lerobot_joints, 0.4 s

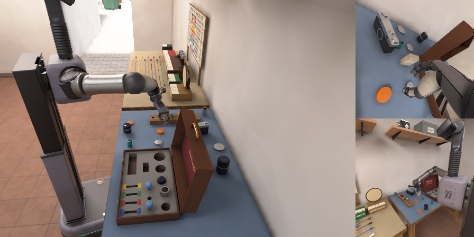R joints 105 37 56 108 72 93 -37, 474 -171 106, -2 0 -100, 31 -95 0, 38, tips 12 14 104, 20 64 106, 5 65 105, -8 34 55. Torso joints 833. Base. Camera 153 -1141 803, 32 77 -56, 93 -36 4
{"j1.pos": 105.3, "j2.pos": 37.3, "j3.pos": 56.2, "j4.pos": 108.4, "j5.pos": 71.8, "j6.pos": 92.8, "j7.pos": -36.9, "grip.pos": 47, "thumb_x.pos": 12.2, "thumb_y.pos": 14.2, "thumb_z.pos": 104.4, "index_x.pos": 19.8, "index_y.pos": 64.3, "index_z.pos": 105.6, "middle_x.pos": 5.0, "middle_y.pos": 64.6, "middle_z.pos": 105.0, "ring_x.pos": -8.3, "ring_y.pos": 33.9, "ring_z.pos": 55.1, "t1.pos": 833.0, "forward.pos": 0.0, "left.pos": 0.0, "turn_left.pos": 0.0}

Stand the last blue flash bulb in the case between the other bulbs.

{"j1.pos": 99.0, "j2.pos": 15.5, "j3.pos": 62.6, "j4.pos": 85.5, "j5.pos": 78.4, "j6.pos": 95.1, "j7.pos": -37.2, "grip.pos": 47, "thumb_x.pos": 12.4, "thumb_y.pos": 14.0, "thumb_z.pos": 104.4, "index_x.pos": 19.8, "index_y.pos": 64.4, "index_z.pos": 105.5, "middle_x.pos": 5.0, "middle_y.pos": 64.2, "middle_z.pos": 104.9, "ring_x.pos": -8.3, "ring_y.pos": 34.1, "ring_z.pos": 55.1, "t1.pos": 832.9, "forward.pos": 0.1, "left.pos": -0.1, "turn_left.pos": 0.0}
